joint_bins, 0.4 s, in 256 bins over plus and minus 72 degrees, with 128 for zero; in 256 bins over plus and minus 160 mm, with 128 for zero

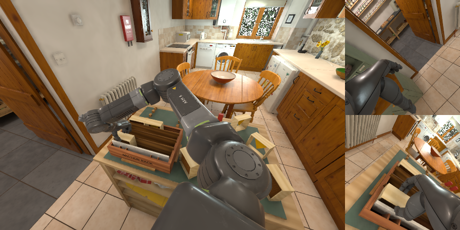R joints 99 40 -117 94 66 -93 132, 507 -309 130, 1 -2 -100, 26 -97 2, 41, tips 15 19 124, 24 75 125, 6 75 125, -10 42 56, -21 40 55. L joints -15 128 36 76 118 -76 9, 459 429 530, 0 -1 -100, -100 0 0, 96, tips 15 12 123, 21 -106 124, 4 -106 125, -13 -107 122, -28 -104 102. Torso joints 368. Base. Head -57 38. Camera 40 -72 623, 42 -66 -62, -84 -54 0

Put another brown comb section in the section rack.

131 130 130 130 130 125 126 126 127 109 132 129 140 130 128 139 130 128 128 128 127 129 128 128 128 128 128 128 128 128 255 128 128 128 128 128 128 128 128 128 128 128 128 128 128 128 128 128 128 128 128 128
